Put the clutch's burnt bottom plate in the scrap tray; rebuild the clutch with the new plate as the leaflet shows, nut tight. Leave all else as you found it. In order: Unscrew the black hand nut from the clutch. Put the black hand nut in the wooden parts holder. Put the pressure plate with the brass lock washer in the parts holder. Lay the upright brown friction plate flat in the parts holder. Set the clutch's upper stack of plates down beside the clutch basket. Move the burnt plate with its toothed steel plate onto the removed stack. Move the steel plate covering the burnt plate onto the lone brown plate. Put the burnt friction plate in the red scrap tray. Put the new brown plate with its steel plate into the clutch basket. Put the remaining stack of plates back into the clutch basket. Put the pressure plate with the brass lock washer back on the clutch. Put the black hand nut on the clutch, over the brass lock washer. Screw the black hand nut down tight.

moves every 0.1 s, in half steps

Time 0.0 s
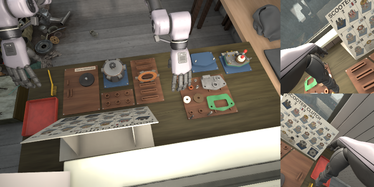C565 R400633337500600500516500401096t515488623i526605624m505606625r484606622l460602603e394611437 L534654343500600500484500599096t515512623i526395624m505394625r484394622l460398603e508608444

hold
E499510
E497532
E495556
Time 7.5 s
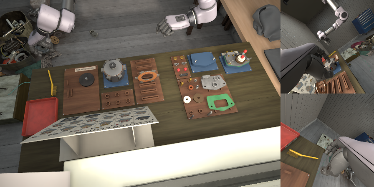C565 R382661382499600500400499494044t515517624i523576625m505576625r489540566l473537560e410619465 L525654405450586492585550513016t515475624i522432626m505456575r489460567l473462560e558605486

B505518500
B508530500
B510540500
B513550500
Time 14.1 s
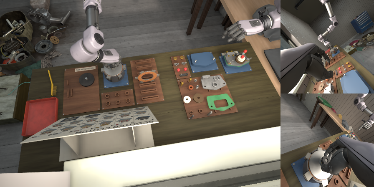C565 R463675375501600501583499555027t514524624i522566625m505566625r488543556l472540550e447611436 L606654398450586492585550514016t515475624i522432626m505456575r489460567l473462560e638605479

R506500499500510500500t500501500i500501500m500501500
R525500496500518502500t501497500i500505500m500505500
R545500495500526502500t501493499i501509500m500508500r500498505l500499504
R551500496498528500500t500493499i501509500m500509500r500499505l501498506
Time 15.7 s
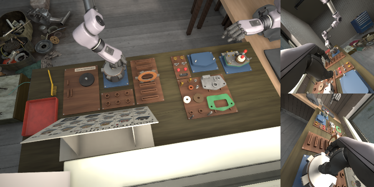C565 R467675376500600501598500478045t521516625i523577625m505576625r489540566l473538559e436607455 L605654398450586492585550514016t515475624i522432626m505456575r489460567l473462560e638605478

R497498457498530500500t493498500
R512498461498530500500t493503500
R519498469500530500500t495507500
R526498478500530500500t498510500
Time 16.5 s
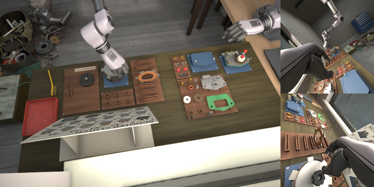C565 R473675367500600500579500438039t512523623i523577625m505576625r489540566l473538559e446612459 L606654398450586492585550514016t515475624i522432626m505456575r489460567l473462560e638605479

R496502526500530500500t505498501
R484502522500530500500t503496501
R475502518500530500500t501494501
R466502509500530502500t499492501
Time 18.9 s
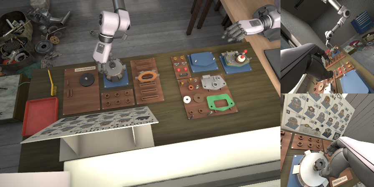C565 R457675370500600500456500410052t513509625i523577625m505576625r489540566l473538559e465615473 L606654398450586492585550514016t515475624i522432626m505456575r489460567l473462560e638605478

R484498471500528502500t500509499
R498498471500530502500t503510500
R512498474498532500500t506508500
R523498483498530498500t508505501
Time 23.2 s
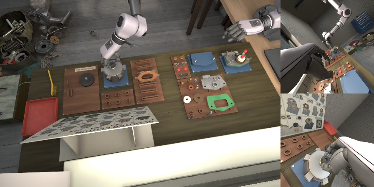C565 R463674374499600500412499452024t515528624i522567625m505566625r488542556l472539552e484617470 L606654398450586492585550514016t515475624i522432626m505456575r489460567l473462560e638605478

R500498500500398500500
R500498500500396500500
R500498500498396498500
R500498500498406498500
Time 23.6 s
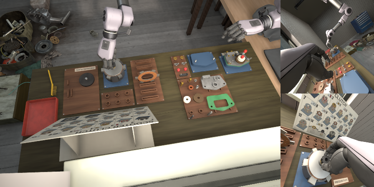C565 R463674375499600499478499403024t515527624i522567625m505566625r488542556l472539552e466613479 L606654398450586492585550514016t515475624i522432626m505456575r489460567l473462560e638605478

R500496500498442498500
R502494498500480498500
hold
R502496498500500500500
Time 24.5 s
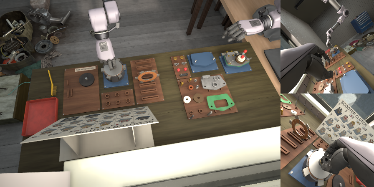C565 R463673375499600499534499406024t515527624i522567625m505566625r488542556l472539552e446608476 L605654398450586492585550514016t515475624i522432626m505456575r489460567l473462560e638605479

R502498500500398498500
R500498500502398498500
R502498500502406498500
R502496498500438498500
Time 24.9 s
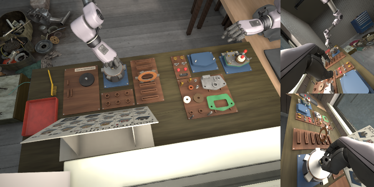C565 R463673375500600499589500454024t515527624i522567625m505566625r488542556l472539552e431603461 L605654398450586492585550514016t515475624i522432626m505456575r489460567l473462560e638605479

R502494500500478498500
hold
hold
R502496500502464498500
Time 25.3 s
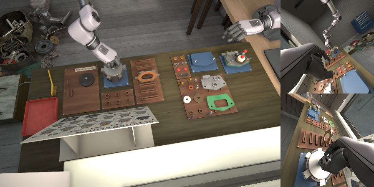C565 R463673375501600499593499463024t515527624i522566625m505566625r488542556l472539552e430602458 L606654398450586492585550514016t515475624i522432626m505456575r489460567l473462560e638605479

R502498500502426500500
R502498498500410500500
R502502500500408500500
R500502500502408500500
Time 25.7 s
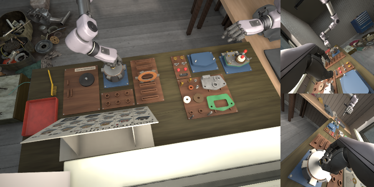C565 R463673374501600499597499523024t515527624i522566625m505565624r488542556l472539552e437607444 L605654398450586492585550514016t515475624i522432626m505456575r489460567l473462560e638605479

R502502500504416501500
R502498500504448501500
R502496500502482502500t503517495i499491498m500494499r500501499l500501499
hold
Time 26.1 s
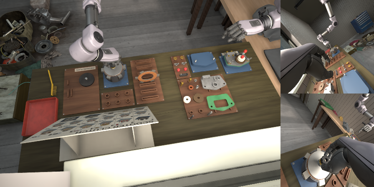C565 R463672374502600500580499559024t516527624i522567625m505565625r488542556l472540551e447611435 L606654398450586492585550514016t515475624i522432626m505456575r489460567l473462560e638605479

hold
hold
R496488497500514500500
R491478492500528500500t501516495i499490497m500493497
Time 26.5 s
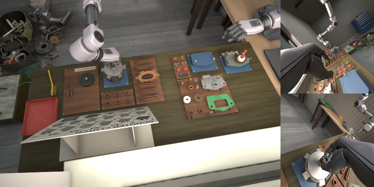C565 R463672374501600500583499556024t516528624i522567626m505566626r488543555l472540551e446610436 L606654398450586492585550514016t515475624i522432626m505456575r489460567l473462560e638605478

R475484482500536500500
R465496468500538500500
R457502463500538500500
R456502461500538500500
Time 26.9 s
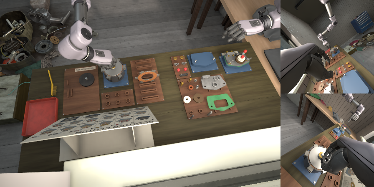C565 R457670369501600501594499535024t516527624i522567625m505565625r488543555l472540551e437606435 L606654398450586492585550514016t515475624i522432626m505456575r489460567l473462560e638605478

R455504462500538500500
R458504461498536500500
R461508465498536500500
R463514468500538500500
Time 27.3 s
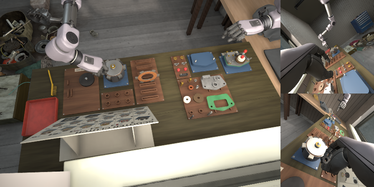C565 R447671360501600500600499504024t516527624i522567625m505565625r488543555l472540551e432602432 L606654398450586492585550514016t515475624i522432626m505456575r489460567l473462560e638605479

R464522470500538500500
R470526473498538500500
R475532478498538502500t500516496
R479538482500536502500
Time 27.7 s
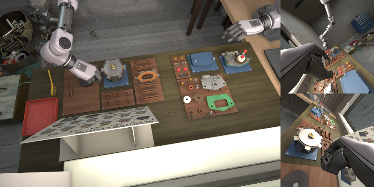C565 R440677354501600500597499475024t516527624i522567625m505565625r488543555l472540551e431601431 L605654398450586492585550514016t515475624i522432626m505456575r489460567l473462560e638605479

R482546483500536500500
R484550485498538500500
R487554490498538502500
R491556492500536502500
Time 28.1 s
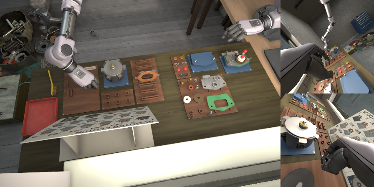C565 R436688351501600499586499449024t515527624i522566625m505565625r488543555l472540551e435603429 L605654398450586492585550514016t515475624i522432626m505456575r489460567l473462560e638605479

R493548491500530500500
R495534493500524500500
R494520497500514502500
hold
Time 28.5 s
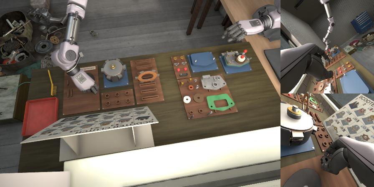C565 R435696350501600500575499434024t515527624i522566625m505565625r488543555l472540551e439605427 L606654398450586492585550514016t515475624i522432626m505456575r489460567l473462560e638605479

hold
hold
hold
R502506500
R502512500
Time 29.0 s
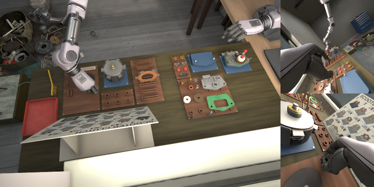C565 R435697350501600499576499434024t515527624i522566625m505565625r488543555l472540551e439605427 L605654398450586492585550514016t515475624i522432626m505456575r489460567l473462560e638605478

R500514498t502517496
R498512500
R500506500
hold
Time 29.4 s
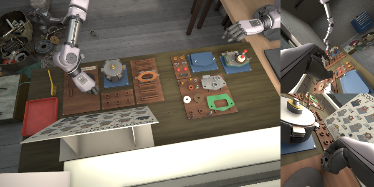C565 R435699350501600499575499434024t515527625i522566625m505566625r488543555l472540551e441605425 L606654398450586492585550514016t515475624i522432626m505456575r489460567l473462560e638605478

R500500500
hold
Rt502513496i500493498m500495498
Rt501504499i500498499m500498499
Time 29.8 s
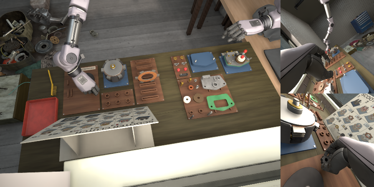C565 R435699350501600499576499434024t515527625i522566625m505566625r488543555l472540551e441605425 L606654398450586492585550514016t515475624i522432626m505456575r489460567l473462560e638605478

R500498500t500499500i500501500m500501500
R500496500
R498494500i500501500m500501500
R498480500t500499500i500501500m500501500
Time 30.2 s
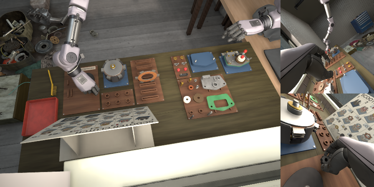C565 R435698350501600500576499434028t515525625i522568625m505567625r488543555l472540551e440605425 L606654398450586492585550514016t515475624i522432626m505456575r489460567l473462560e638605478

R500460500t500497500i500503500m500503500
R500436500t500493500i501506500m500506500r500499503l500499502
R504418503t500491500i501509500m500509500r500497506l501498505
R511416510m500508500r500498507l501497506
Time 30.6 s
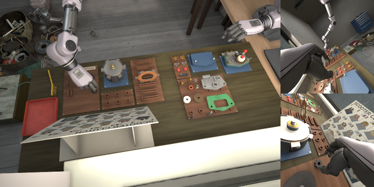C565 R435683350500600499575499434043t515518625i523576625m505575625r488541560l473539554e433603435 L606654398450586492585550514016t515475624i522432626m505456575r489460567l473462560e638605478

R521426520500502498500r500498506l500498505
R528448527500514498500r500500505l500500504
R532464527500526500500r500500503
R536478530500532500500
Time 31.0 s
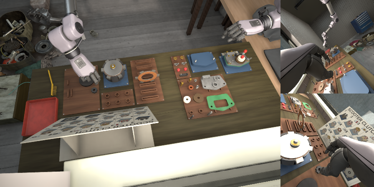C565 R441673355500600500569500427048t515515625i523578625m505578625r489540565l473538559e425599448 L605654398450586492585550514016t515475624i522432626m505456575r489460567l473462560e638605478

R541484535498534498500
R546490540498534498500
R550496542500536500500
R552498545500536500500
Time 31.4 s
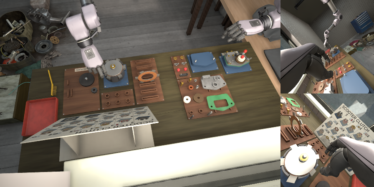C565 R452670364500600499544499410048t515515625i523578625m505578625r489540566l473538559e429601462 L606654398450586492585550514016t515475624i522432626m505456575r489460567l473462560e638605478

R552500545500534500500
R548500542500534500500
R544504539500534500500
R530516527500522500500
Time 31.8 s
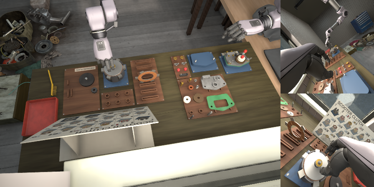C565 R462670374500600499521499402048t515515625i523578625m505578625r489540566l473538559e446608476 L606654398450586492585550514016t515475624i522432626m505456575r489460567l473462560e638605478

R516526515500510500500
R506518503
R502506500
hold
hold
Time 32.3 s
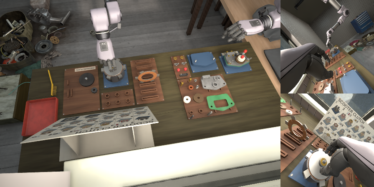C565 R463673374500600499518499402048t515515625i523578625m505578625r489540566l473538559e452610478 L606654398450586492585550514016t515475624i522432626m505456575r489460567l473462560e638605478

hold
R500512500t500502500i500498500m500498500
R500524500t500506500i500495500m500495500
R500526500
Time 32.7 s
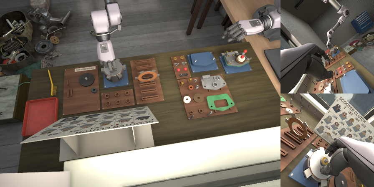C565 R463677374500600499519499402041t515519625i523575625m505575625r489540566l473538559e453610477 L606654398450586492585550514016t515475624i522432626m505456575r489460567l473462560e638605479

R500522500t500505500i500495500m500495500
Rt500505500i500495500m500495500
R500504502t500505500i500495500m500495500
Rt500505500i500495500m500495500
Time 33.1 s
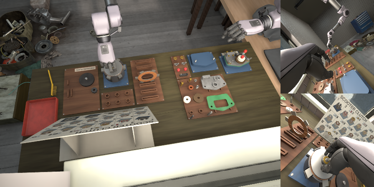C565 R463678374500600499519499402030t515524625i522569625m505569625r489540566l473538559e454611477 L605654398450586492585550514016t515475624i522432626m505456575r489460567l473462560e638605479

Rt500506500i500495500m500495500
Rt500505500i500495500m500495500
Rt500506500i500495500m500495500
Rt501505498i500498499m500498499
Rt501513496i500495498m500495497r500500498l500500498
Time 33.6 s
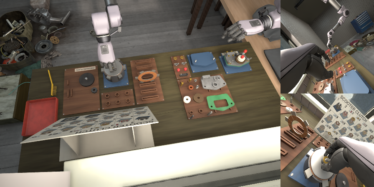C565 R463678374500600499519499402024t515526625i522565626m505565626r489540566l473538559e454611477 L605654398450586492585550514016t515475624i522432626m505456575r489460567l473462560e638605478

Rt502520493i499492497m500492496r500500497
Rt502521493i499491497m500491496l500500497
Rt502520494i499491497r500500497
Rt502519494m500490496r500500497l500500498
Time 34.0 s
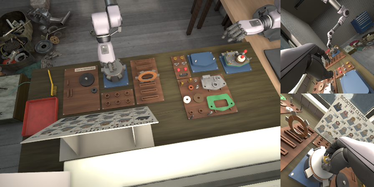C565 R463679374500600499519499402021t515529624i522565625m505565625r489540562l473538556e454611477 L606654398450586492585550514016t515475624i522432626m505456575r489460567l473462560e638605478

Rl500500498
R500500500r500501497l500500498
R500486500
R498468500t501516496i499492498m500492497r500501497l500501498
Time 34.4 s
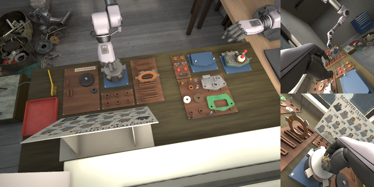C565 R463678374500600499519499402021t515529624i522565625m505565625r488541559l473538554e453611477 L606654398450586492585550514016t515475624i522432626m505456575r489460567l473462560e638605478

R492452499t501513497i500494499m500493498l500501498
R482450497r500501498l500501498
R455466491t501516495i499492498m500492497
R425488486t502518494i499491497m500491496r500501499l500501499
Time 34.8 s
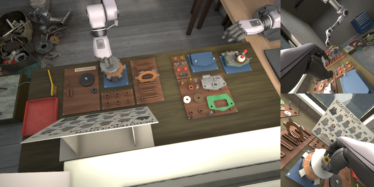C565 R461669374500600498519498402022t515528624i522565625m505565625r488542556l472539552e443606477 L606654398450586492585550514016t515475624i522432626m505456575r489460567l473462560e638605478

R406498483t502519494m500490496
R404502481
R402510482t501513497i500494499m500493498
R407520483t501514496
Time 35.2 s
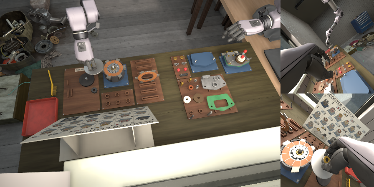C565 R438669370501600499519499402022t515528624i522565625m505565625r488543556l472540551e423594470 L606654398450586492585550514016t515475624i522432626m505456575r489460567l473462560e638605478

R425546486t502516496i499493498m500492497
R447570488t502518495i499491497m500490496
R469574493t502519494
R480566497
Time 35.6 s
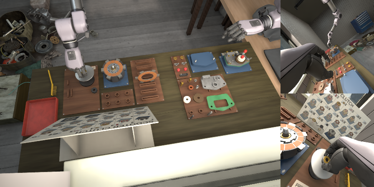C565 R425682367501600499519498402021t515528624i522564625m505565625r488543556l472540551e424597463 L606654398450586492585550514016t515475624i522432626m505456575r489460567l473462560e638605479

R486550498
R494530499
R496514499
Rt502516496i499493498m500492497
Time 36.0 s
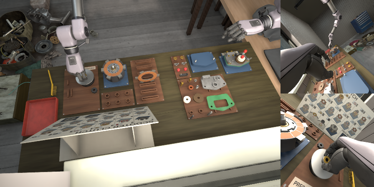C565 R423690367500600499519499402021t515529624i522564625m505565625r488543556l472540551e428601460 L606654398450586492585550514016t515475624i522432626m505456575r489460567l473462560e638605479

Rt501513496i500494498m500493497
hold
hold
R502512500
R502524500502500498500
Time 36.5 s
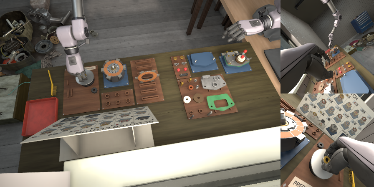C565 R423691367500600499519499402022t514528624i522564625m505565625r488543556l472540551e429601460 L605654398450586492585550514016t515475624i522432626m505456575r489460567l473462560e638605478

R502526500
R498520498t502515496
R498510500t502514497
R500504500
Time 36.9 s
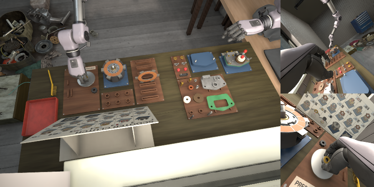C565 R423695367501600500519499402022t515528624i522564625m505565625r488543556l472540551e431603458 L606654398450586492585550514016t515475624i522432626m505456575r489460567l473462560e638605479

Rt502515496
hold
Rt501512497i500495499m500494498
R500500500t500504499i500498499m500498499
R500498500t500499500i500501500m500501500
hold
R500492500t500499500i500501500m500501500
R500476500i500501500m500501500
